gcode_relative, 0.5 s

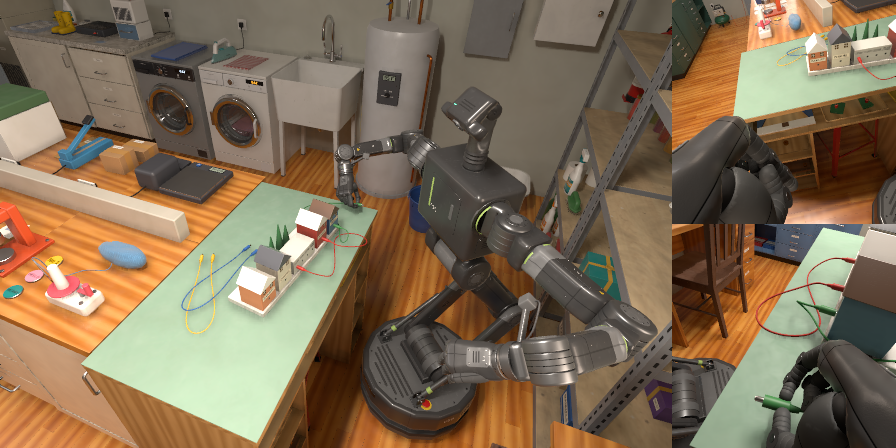R 187 -388 894, -35 31 -89, 67 75 -1, 1, tips 18 35 106, 20 56 108, 6 45 63, -10 43 56, -22 41 51. L 329 468 1133, -21 -35 -91, -86 50 0, 0, tips 21 -44 80, 18 -47 124, 6 -44 74, -10 -41 67, -22 -39 60. Base. Camera 736 817 1865, -28 -73 -63, -94 34 2

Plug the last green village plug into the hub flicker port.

T1 G91 G1 X-19.0 Y69.9 Z55.1 A-6.0 B0.4 C20.6 S0.0
T1 M100 (thumb) 0.9 7.5 -4.4
T1 M100 (index) 0.8 -6.2 -4.5
T2 G91 G1 X-0.4 Y0.2 Z0.1
